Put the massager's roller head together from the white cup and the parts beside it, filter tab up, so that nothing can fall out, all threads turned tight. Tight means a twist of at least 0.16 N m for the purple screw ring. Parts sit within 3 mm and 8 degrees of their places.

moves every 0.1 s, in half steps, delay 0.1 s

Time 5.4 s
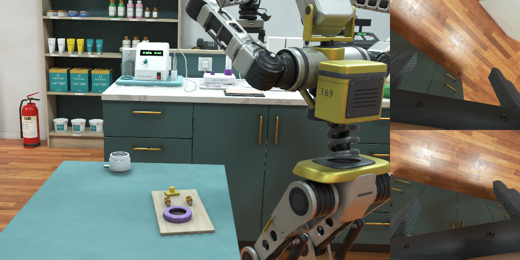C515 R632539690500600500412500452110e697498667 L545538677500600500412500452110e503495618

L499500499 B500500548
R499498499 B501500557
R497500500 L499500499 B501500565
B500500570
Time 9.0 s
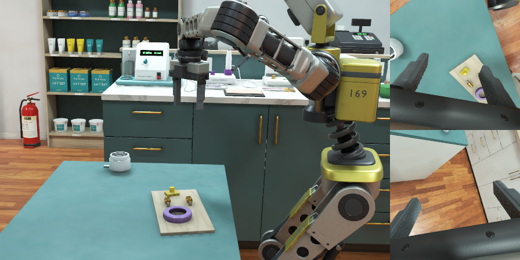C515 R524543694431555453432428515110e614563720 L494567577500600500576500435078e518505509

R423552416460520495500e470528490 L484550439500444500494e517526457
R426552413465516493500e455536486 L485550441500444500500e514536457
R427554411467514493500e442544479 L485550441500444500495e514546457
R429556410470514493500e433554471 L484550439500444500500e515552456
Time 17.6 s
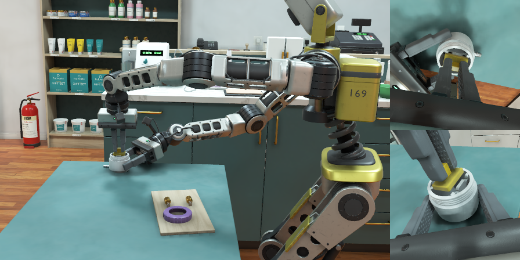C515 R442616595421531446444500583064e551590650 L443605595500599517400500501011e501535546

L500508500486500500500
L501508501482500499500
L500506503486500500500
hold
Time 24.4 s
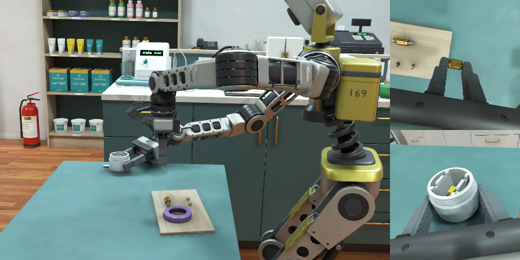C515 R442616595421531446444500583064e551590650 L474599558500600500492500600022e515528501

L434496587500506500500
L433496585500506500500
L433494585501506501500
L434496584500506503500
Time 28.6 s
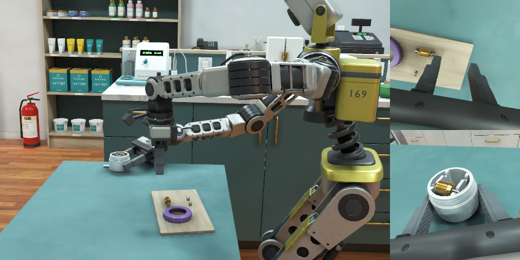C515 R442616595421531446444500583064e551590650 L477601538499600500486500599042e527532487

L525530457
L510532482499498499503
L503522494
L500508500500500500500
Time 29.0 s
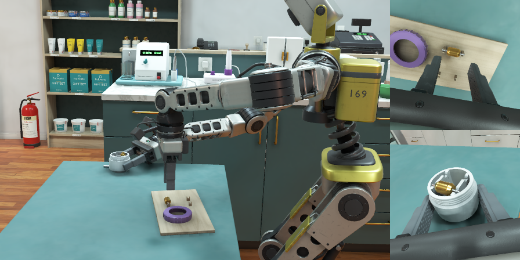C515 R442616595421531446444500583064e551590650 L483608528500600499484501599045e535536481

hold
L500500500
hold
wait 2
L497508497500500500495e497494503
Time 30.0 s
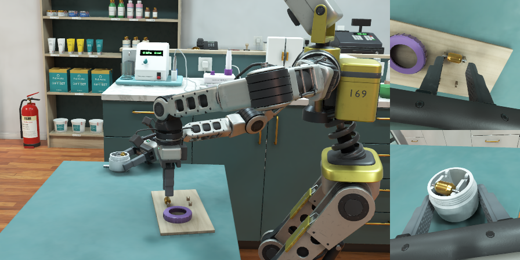C515 R442616595421531446444500583064e551590650 L482612527500600500484500599032e534535482

L497516500
L500510500
L500504500
hold
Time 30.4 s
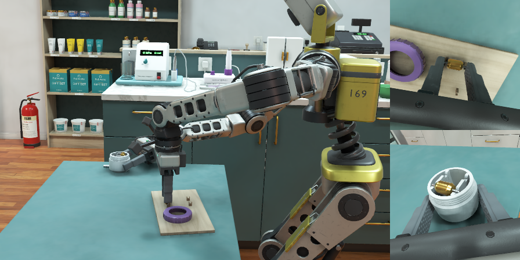C515 R442616595421531446444500583064e551590650 L482615527500600500485500599032e533536482

L500500500500500500468
hold
hold
hold
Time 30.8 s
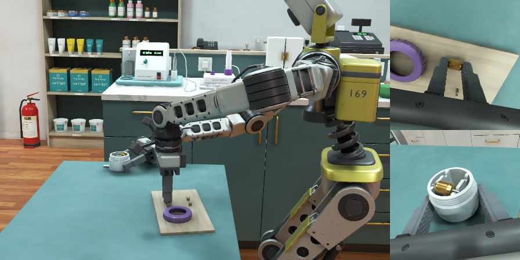C515 R442616595421531446444500583064e551590650 L482615527500600500485500599022e533536482

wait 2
L500484500
L499464501
L493444510
L486432523
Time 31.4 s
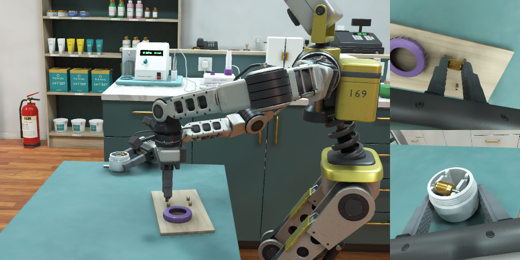C515 R442616595421531446444500583064e551590650 L482610527500600500485500599022e534535482

L469444548500502500500
L454468572500506500500
L445484587500508500500e427474568
L446492589500506500500
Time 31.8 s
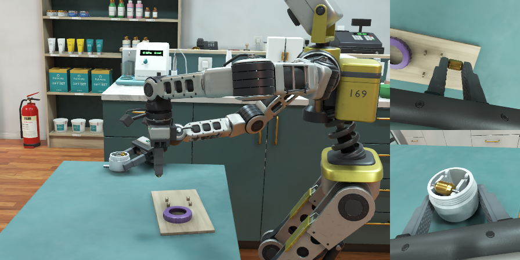C515 R441616595421531446444500583064e551590650 L473600542500600500488500599022e522530492

L444494591501506501500
L444496591501506501500
L443496590501506501500
L444496588500508500500
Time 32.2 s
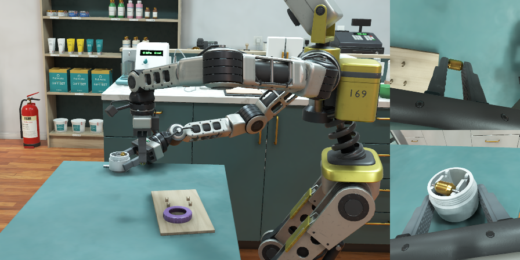C515 R442616595421531446444500583064e551590650 L462599559500600500492500600022e512529505

L444494588500508500500
L444494591501506501500
L443494590500506503500
L444498585499506501500
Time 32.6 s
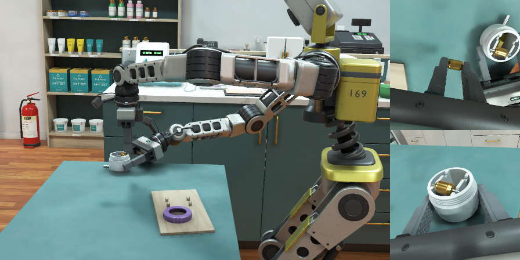C515 R442616595421531446444500583064e551590650 L450598578501600500497500600022e503531527

L452504574500506503500
L462510558500504503500
L471514541500504503500
L485524524500502500500
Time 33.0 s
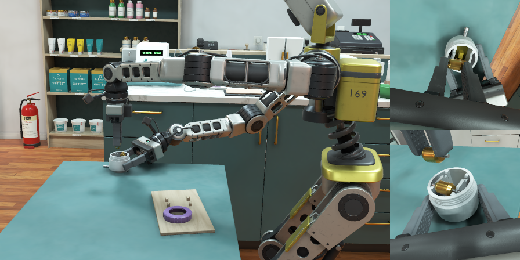C515 R442616595421531446444500583064e551590650 L440600594500600500501500600022e502538557

L493526507
L497516500
hold
L499500499
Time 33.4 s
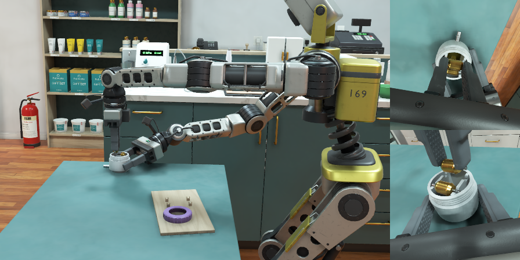C515 R441616595421531446444500583064e551590650 L440603596500600500502500600022e503541562

hold
hold
L500510500
L500518500499500501500
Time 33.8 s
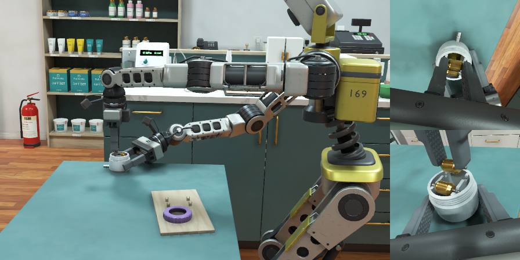C515 R442616595421531446444500583064e551590650 L439604595500600500501500600022e503542563

L500518500
L500512500
L500508500
L500506500500500500510
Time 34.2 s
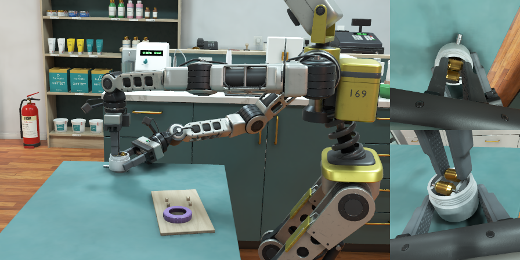C515 R442616595421531446444500583064e551590650 L439607595500600500501500600022e503543563

L500502500500500500508
hold
hold
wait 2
L500484500
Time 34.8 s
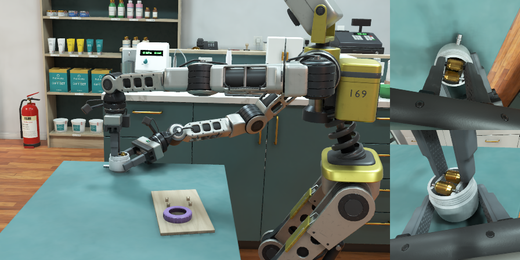C515 R442616595421531446444500583064e551590650 L439607595500600500501500600030e504543563

L500468497500498500505
L510464482500496500500
L521470464500492500500
L527474453501488499508
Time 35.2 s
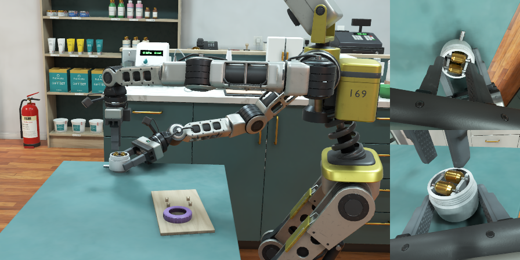C515 R442616595421531446444500583064e551590650 L441601592499600499498501600035e501537552

L536486438501484499500
L546500419500480500508e510466381
L556506406500478500500
L557506405501476499508
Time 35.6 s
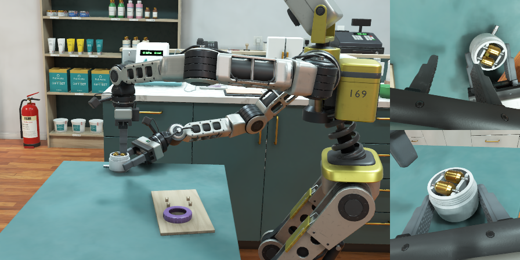C515 R442616595421531446444500583064e551590650 L451599575499600500484500599051e503530527

L556506403500476497500
L556506403500476497507
L556506403499476499500
L554506405500476500508
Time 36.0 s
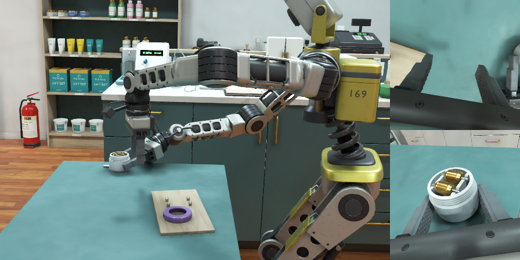C515 R442616595421531446444500583064e551590650 L463600555499600500467500594066e513529505

L556508403499478499500
L556506403499478499508
L554506405499476499500
L554506405501476499508
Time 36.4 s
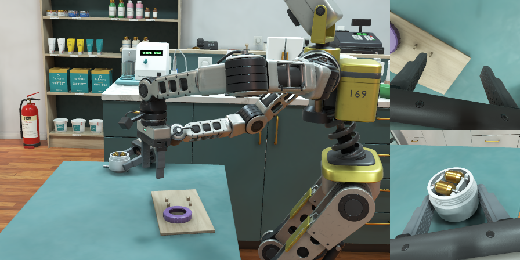C515 R442616595421531446444500583064e551590650 L475602534499600500451500587082e528531487

L554506405501476499500
L556508406499478499506
L550514415499480499500
L542522429500482500500
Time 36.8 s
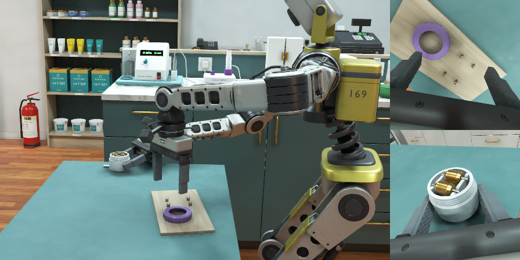C515 R442616595421531446444500583064e551590650 L485603516500600500438500579096e542536477

L527532453499488499500
L511536480
L503524494
L501508499500500500500
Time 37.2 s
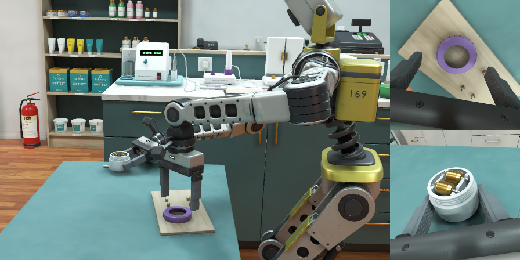C515 R441616595421531446444500583064e551590650 L490610508500600500433500574096e551540473

hold
hold
hold
L496508501500500500493
L494516500500500500486
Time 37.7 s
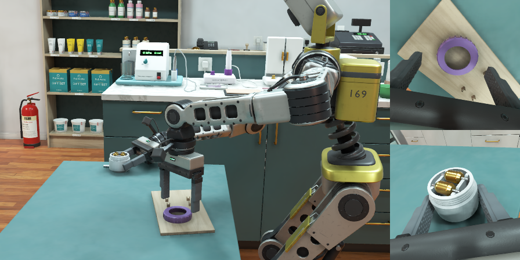C515 R442616595421531446444500583064e551590650 L490610508500600500433500574096e552540473

L494522500
L494522500
L497520500
L500516500
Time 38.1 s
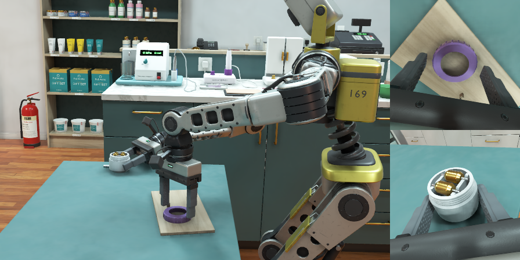C515 R442616595421531446444500583064e551590650 L489615508500600500433500574082e549540474

L500510500
L500504500500500500497
hold
L500498500500500500460
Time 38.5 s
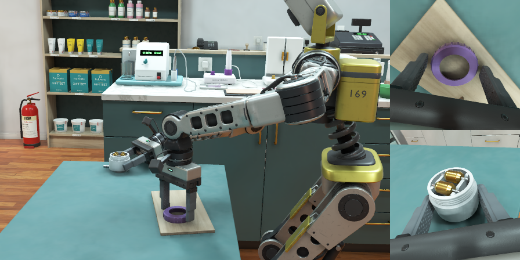C515 R442616595421531446444500583064e551590650 L489617508500600500433500574079e549540474

L500498500500500500460
L500500500500500500490
L500500500500500500490
L500500500500500500490
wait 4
L500482500
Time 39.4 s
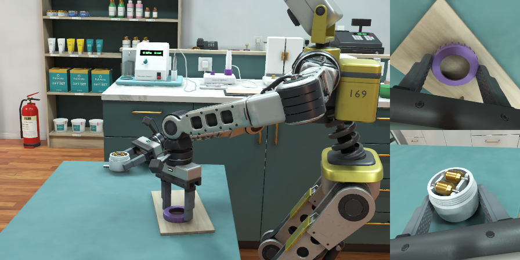C515 R442616595421531446444500583064e551590650 L489617508500600500433500574068e549540474

L500462503
L493442513500498500500
L485432527500494500500
L469444557500482500500
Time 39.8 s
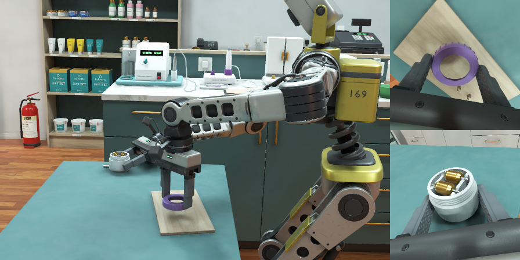C515 R442616595421531446444500583064e551590650 L488607510500600500432500573068e550539474

L455468582500472500500e424470537
L450486597500468500500e413464549
L447492599500468500500
L447494599500468500500
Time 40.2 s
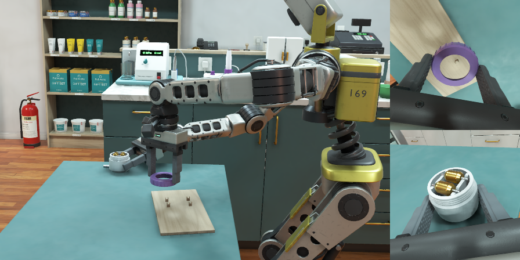C515 R442616595421531447444500583064e551590650 L477600530500600500417500555068e531532484

L447494599501470501500
L447494599501470501500
L447494599501468501500
L447494599500468500500
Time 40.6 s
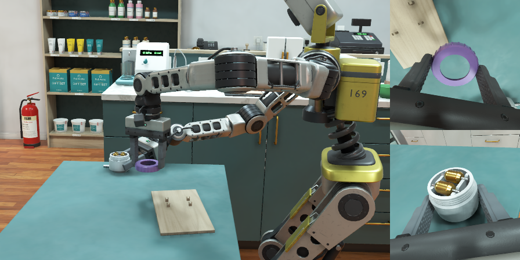C515 R441616595421531446444500583064e551590650 L465599552500600500406500534068e515529501

L447492597500470500500
L448494598501470501500e453492602
L447492599500468503500e461496608
L446492598500468503500
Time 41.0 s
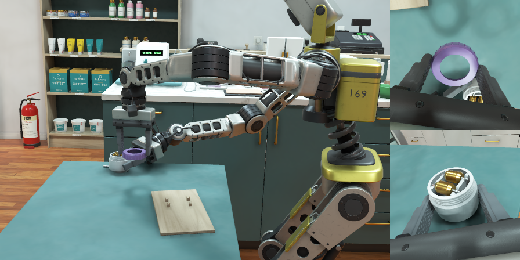C515 R442616595421531446444500583064e551590650 L454598573500600500401500511068e504528524

L447496597500470500500
L450502588501472501500
L458510577500474503500
L472520548500484503500
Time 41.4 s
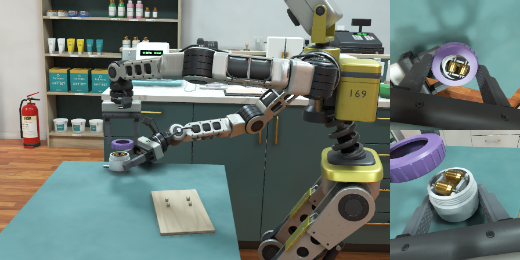C515 R442616595421531446444500583064e551590650 L445598591500600500400500492068e501532544

L487530521
L494524503
L499508499500500500500
hold
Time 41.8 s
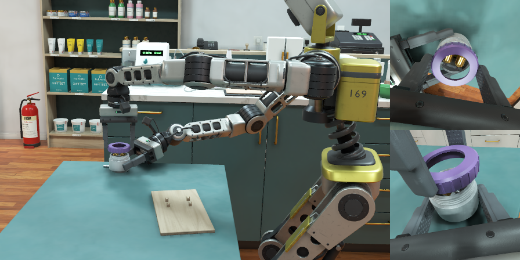C515 R441616595421531446444500583064e551590650 L442602596499600500401499487068e502537555

hold
L500510497
L500518497
L500518497
L499512499
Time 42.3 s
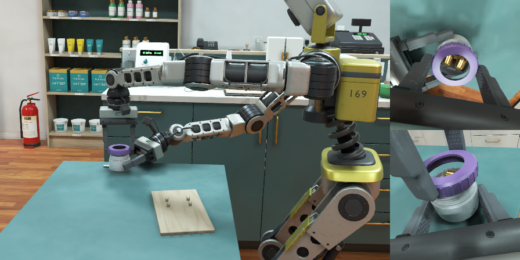C515 R442616595421531446444500583064e551590650 L442605595500600500401500487068e502539555

L500508500
L500508500
hold
hold
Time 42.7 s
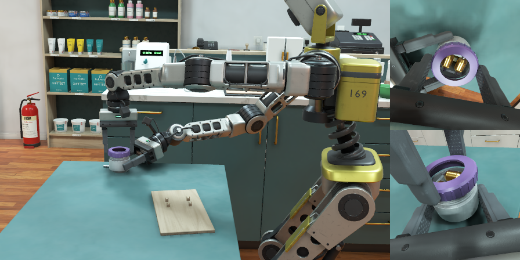C515 R442616595421531446444500583064e551590650 L442606595500600500401500487068e502539556

hold
L499506501499548501500
L497502500500598500500
L497502500500616500500
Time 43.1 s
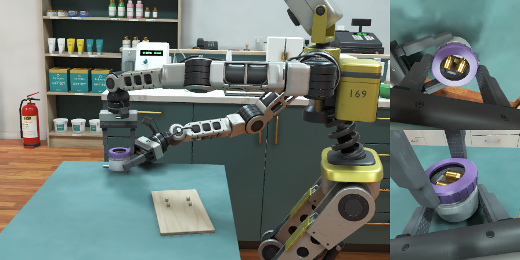C515 R441616595421531447444501583064e551590650 L442606595500600500401500511068e502540556

L500502500500616500500
L500502500500616500500
L500502500500618500500
L500502500499618499500
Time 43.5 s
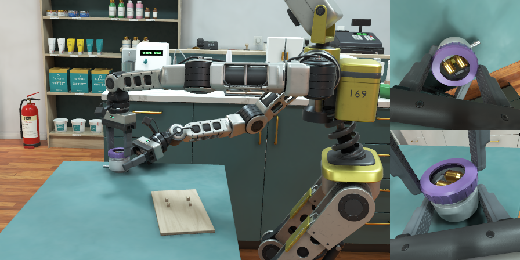C515 R441616595421531447444501583064e551590650 L442607595500600500444500583068e502541556

L500502500499616499500
L500502500499616501500
L501502499499616501500
L500502497499616499500
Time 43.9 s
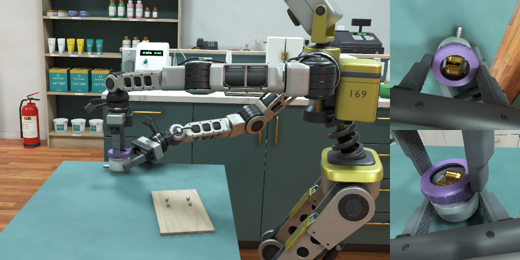C515 R442616595421531446444500583064e551590650 L442607596500600500527500596068e502541555

L499502499499616499500
L499502499499616501500
L499502499499616501500
L499502499500616500500
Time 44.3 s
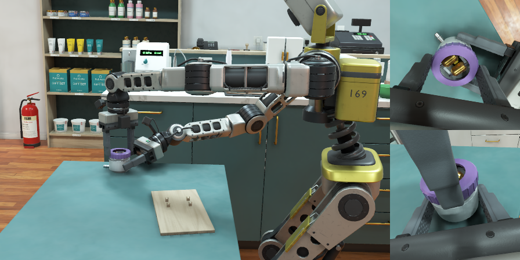C515 R442616594421531446444500583064e551590650 L442607596500600500591500541068e502542556

L499502499500616500500
L499502499500616500500
L497502497500616500500
L497502497500616500500
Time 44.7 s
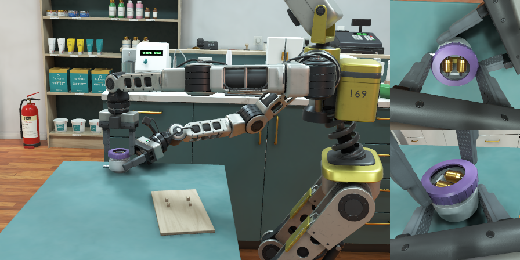C515 R441616594421531446444500583064e551590650 L443607596501600500595499467068e502542556

L497502497500616500500
L497502497501616501500
L497502497500616503500
L497502497499616501500
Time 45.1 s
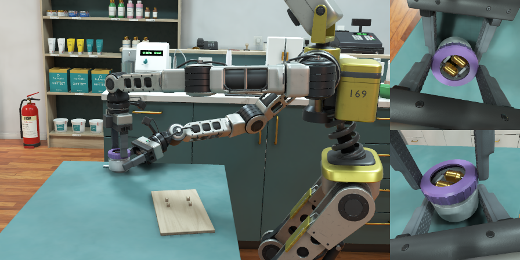C515 R441616594421531446444500583064e551590650 L443607595500600500526500403068e502543555

L499502499500610500500
L497502500500568500500
L497502500499524501500
L497502500499504501500
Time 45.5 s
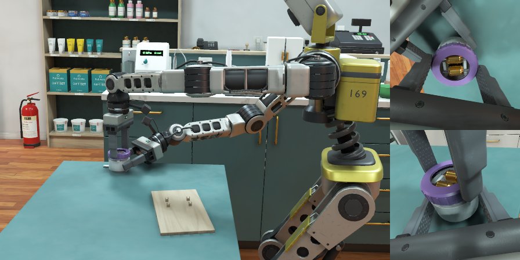C515 R441616595421531447444501583064e551590650 L443607595500600500465500406068e502543555

L499502499
hold
hold
L499502499500500500511
